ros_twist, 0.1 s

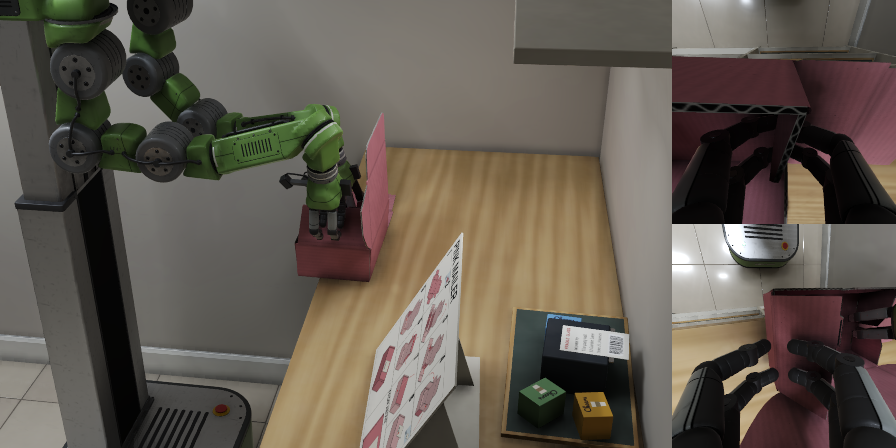R 515 -120 982, 1 29 -96, 3 96 29, 17, tips 18 -21 144, 18 12 141, -18 12 141, -18 -14 142. L 525 107 877, 29 -1 -96, 3 100 0, 0, tips 18 0 140, 18 -14 140, -18 -5 141, -18 10 143. Base. Camera 863 -1796 1931, -17 86 -48, 98 18 -3

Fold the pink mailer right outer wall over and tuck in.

right_twist: {linear: {x: 0.002, y: 0.039, z: -0.035}, angular: {x: -0.22, y: 0.00, z: 0.00}}
right_gripper: {position: 0.050}
right_thumb: {thumb_x: 0.000, thumb_y: 0.000, thumb_z: 0.000}
right_index: {index_x: 0.000, index_y: 0.000, index_z: 0.000}
right_middle: {middle_x: 0.000, middle_y: 0.046, middle_z: -0.002}
right_ring: {ring_x: 0.000, ring_y: 0.000, ring_z: 0.000}
left_twist: {linear: {x: 0.000, y: 0.000, z: 0.000}, angular: {x: 0.00, y: 0.00, z: 0.00}}
left_gripper: {position: 0.000}
left_thumb: {thumb_x: 0.000, thumb_y: 0.000, thumb_z: 0.000}
left_index: {index_x: 0.000, index_y: 0.000, index_z: 0.000}
left_middle: {middle_x: 0.000, middle_y: 0.000, middle_z: 0.000}
left_ring: {ring_x: 0.000, ring_y: 0.000, ring_z: 0.000}
cmd_vel: {linear: {x: 0.000, y: 0.000}, angular: {z: 0.00}}
